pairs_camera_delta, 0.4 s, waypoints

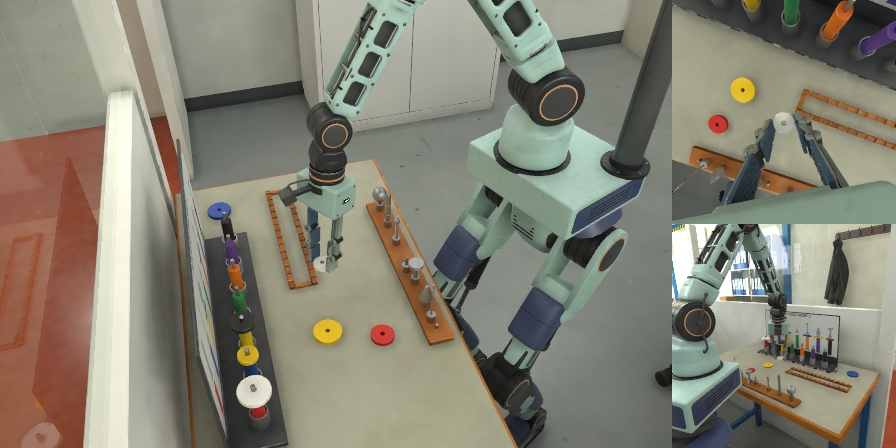R -25 62 1195, -5 80 59, -75 -42 51, 35. Base. Camera 946, -4 -74 -67

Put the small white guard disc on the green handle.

position x=-119 y=+9 z=-84 rotation rx=-0.1 ry=-0.1 rz=+0.2 grip=-6 | base forward=+0 left=+0 turn_left=+0.0
